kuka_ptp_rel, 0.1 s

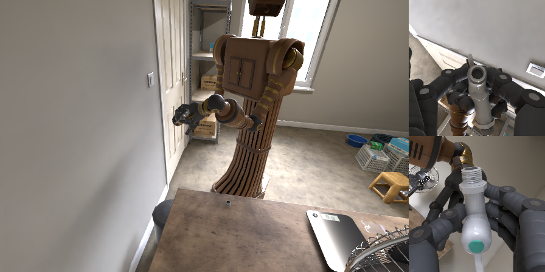R joints 5 -5 82 -60 79 114, 520 -10 1110, 21 81 56, 44 -58 68, 18, tips 0 -20 145, 23 16 147, 0 16 147, -23 16 147. L joints 19 -5 106 -130 100 -50, 563 18 1104, 20 -82 -54, 20 -50 84, 15, tips 0 18 144, 23 -82 144, 0 -15 146, -23 -78 145. Torso joints 871. Camera 1019 774 1491, -54 -68 -49, -80 60 4

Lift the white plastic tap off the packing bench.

R: GRIP(3.3)
L: GRIP(0.4)
